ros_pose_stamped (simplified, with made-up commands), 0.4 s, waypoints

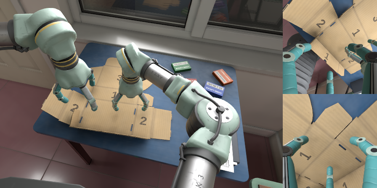R 575 -145 31, 2 4 -100, -99 -13 -2, 110, tips 0 -65 147, 53 30 146, -55 31 147. L 495 -6 159, 0 -3 -100, 98 -20 1, 99, tips 0 57 147, 50 -29 147, -50 -29 147. Base. Camera 194 -214 620, 58 4 -81, 10 -99 2
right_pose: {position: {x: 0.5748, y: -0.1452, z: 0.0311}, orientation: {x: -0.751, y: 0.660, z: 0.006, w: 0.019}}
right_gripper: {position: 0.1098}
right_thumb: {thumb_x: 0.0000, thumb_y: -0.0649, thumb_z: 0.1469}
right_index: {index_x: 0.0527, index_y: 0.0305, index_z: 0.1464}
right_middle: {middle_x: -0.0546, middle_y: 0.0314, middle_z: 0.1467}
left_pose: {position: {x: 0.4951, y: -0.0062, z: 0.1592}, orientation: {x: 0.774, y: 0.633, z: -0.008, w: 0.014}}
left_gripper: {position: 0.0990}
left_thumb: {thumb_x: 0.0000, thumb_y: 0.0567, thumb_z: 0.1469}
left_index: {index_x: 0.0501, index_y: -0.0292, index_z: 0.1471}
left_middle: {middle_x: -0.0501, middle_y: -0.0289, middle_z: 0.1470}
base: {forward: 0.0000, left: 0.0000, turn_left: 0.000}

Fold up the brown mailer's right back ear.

right_pose: {position: {x: 0.5956, y: -0.1876, z: 0.0319}, orientation: {x: -0.809, y: 0.582, z: 0.037, w: 0.071}}
right_gripper: {position: 0.0786}
right_thumb: {thumb_x: 0.0000, thumb_y: -0.0532, thumb_z: 0.1469}
right_index: {index_x: 0.0351, index_y: 0.0208, index_z: 0.1433}
right_middle: {middle_x: -0.0383, middle_y: 0.0217, middle_z: 0.1466}
left_pose: {position: {x: 0.4960, y: -0.0332, z: 0.0558}, orientation: {x: 0.725, y: 0.688, z: 0.002, w: -0.001}}
left_gripper: {position: 0.1186}
left_thumb: {thumb_x: 0.0000, thumb_y: 0.0677, thumb_z: 0.1470}
left_index: {index_x: 0.0578, index_y: -0.0338, index_z: 0.1472}
left_middle: {middle_x: -0.0579, middle_y: -0.0335, middle_z: 0.1472}
